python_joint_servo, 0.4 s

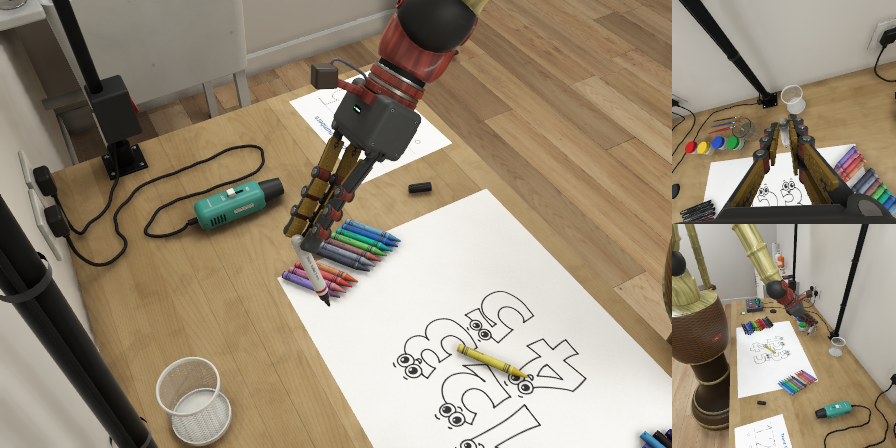R joints -10 20 37 93 -86 -31 -112, 655 257 280, 36 58 -73, 64 -72 -26, 15. Torso joints 337. Camera 455 704 835, 24 -62 -74, -95 -31 -4
arm.servo_j([-0.179, 0.348, 0.652, 1.623, -1.493, -0.537, -1.956])
arm.gripper.move(0.015)
torso.move(0.337)

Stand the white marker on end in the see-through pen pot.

arm.servo_j([-0.260, 0.375, 0.704, 1.475, -1.441, -0.443, -2.206])
arm.gripper.move(0.009)
